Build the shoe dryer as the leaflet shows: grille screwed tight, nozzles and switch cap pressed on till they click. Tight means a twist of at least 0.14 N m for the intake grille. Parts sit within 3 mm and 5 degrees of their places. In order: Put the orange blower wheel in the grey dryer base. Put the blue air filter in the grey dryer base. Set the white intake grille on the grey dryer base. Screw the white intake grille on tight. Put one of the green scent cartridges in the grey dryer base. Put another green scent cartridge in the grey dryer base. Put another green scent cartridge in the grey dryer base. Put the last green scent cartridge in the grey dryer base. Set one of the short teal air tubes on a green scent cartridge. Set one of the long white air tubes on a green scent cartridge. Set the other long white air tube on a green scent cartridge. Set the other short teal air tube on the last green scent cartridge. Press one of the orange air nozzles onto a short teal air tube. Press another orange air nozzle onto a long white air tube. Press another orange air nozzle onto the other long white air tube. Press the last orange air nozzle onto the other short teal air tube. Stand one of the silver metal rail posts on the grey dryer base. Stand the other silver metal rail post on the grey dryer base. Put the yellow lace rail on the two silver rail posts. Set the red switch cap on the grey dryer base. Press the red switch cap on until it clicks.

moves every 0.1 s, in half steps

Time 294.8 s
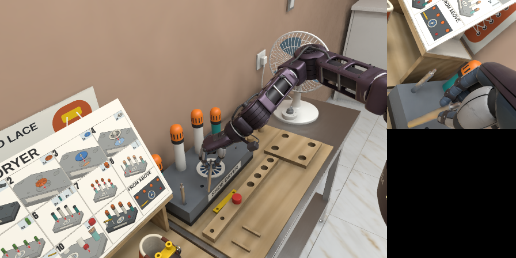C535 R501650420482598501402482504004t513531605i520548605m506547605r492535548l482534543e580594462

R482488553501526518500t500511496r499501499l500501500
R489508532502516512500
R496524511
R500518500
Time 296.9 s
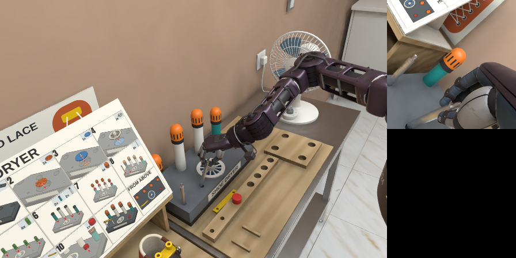C535 R500655426471595510405470513004t513531604i520548605m506547605r491535547l482535543e582601463

R508502497
R508502497
R504504497
R500506498
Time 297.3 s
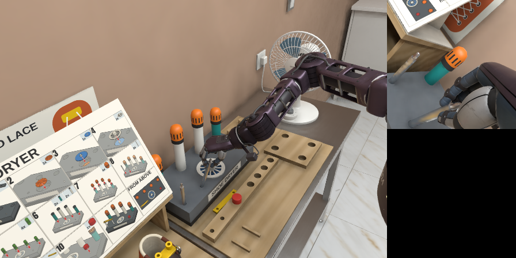C535 R501656426471595510405470513004t513531604i520548605m506547605r491535547l482535543e583601463

R500504498
hold
R502500498
hold
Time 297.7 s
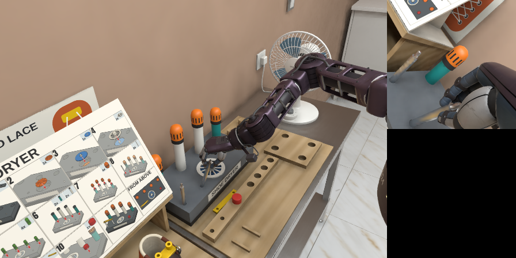C535 R501657426471595510405470513004t513531604i520548605m506547605r491535547l482535543e583602463

R500500498502500498500
R492500499501500492500
R484498500498500486500
R474500500497498476500
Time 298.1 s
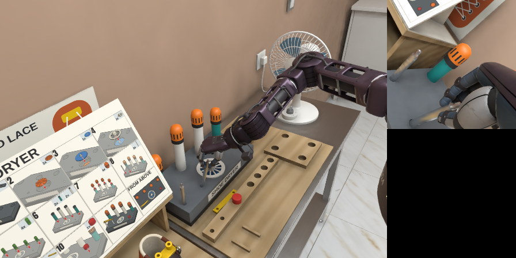C535 R499657426479597510403478513004t513531604i520548605m506547605r491535547l482535543e581600462

R470504500496498470500
R474510502496500474500
R482516501497500482500
R492522499
